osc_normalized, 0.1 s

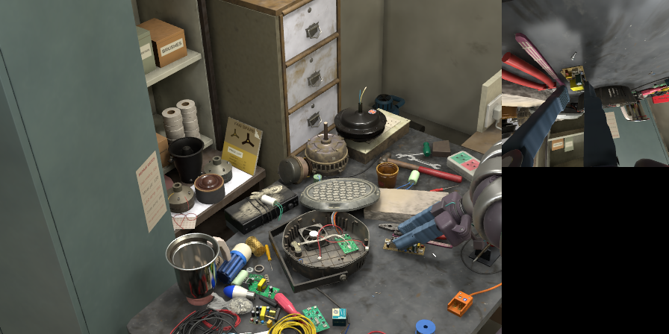R 693 125 30, 27 69 -67, -93 36 0, 38. Camera -691 465 1296, 81 2 -58, -4 -100 -8

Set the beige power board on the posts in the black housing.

[0.000, 0.000, 0.000, 0.002, 0.004, 0.002, 0.70]
